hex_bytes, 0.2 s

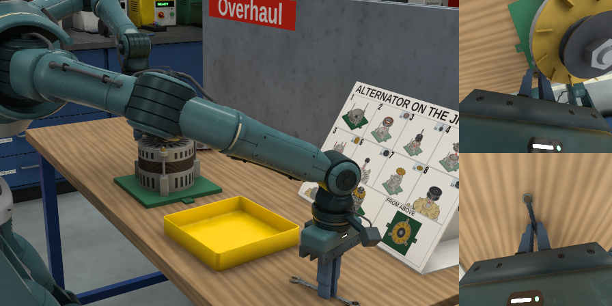R 170 535 902, -1 100 1, -69 0 -72, 9. L -221 415 1434, -1 100 0, 4 0 -100, 14. Base. Camera 547, 0 31 95, 100 -1 0

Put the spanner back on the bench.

800800800800800800C768058027FD800800800FFF800800800
